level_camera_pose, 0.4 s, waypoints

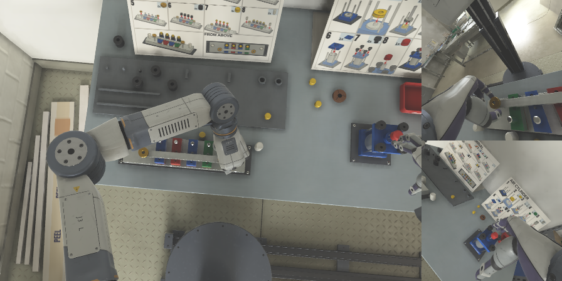R 467 845 72, 0 100 0, -22 0 98, 96, tips 15 -12 123, 21 106 124, 4 106 125, -13 107 122, -28 104 102. L 49 979 105, 0 100 0, -32 0 95, 17, tips 18 -25 124, 15 -69 125, 7 -44 68, -10 -42 59, -22 -40 54. Camera 1078, 1 99 16, 100 -1 0
R617711268500600500478500598096t500500500i500500500m500500500r500500500l500500500 L512745276500600500468500595017t500500500i500500500m500500500r500500500l500500500

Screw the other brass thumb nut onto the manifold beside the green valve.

Lt497500500i500501500m500500502r500501504l500500504
